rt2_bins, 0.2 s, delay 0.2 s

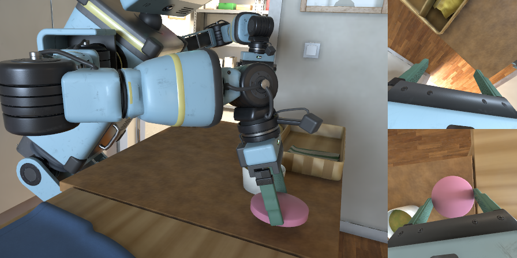R 524 -430 850, 34 -4 -94, -12 -99 0, 96. L 463 236 942, -1 0 -100, -96 -27 1, 110. Base. Camera 462 -955 1129, -17 94 -29, 98 19 5

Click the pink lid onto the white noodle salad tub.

0 122 160 132 128 128 137 70 128 128 128 128 128 128 0 128 128 128
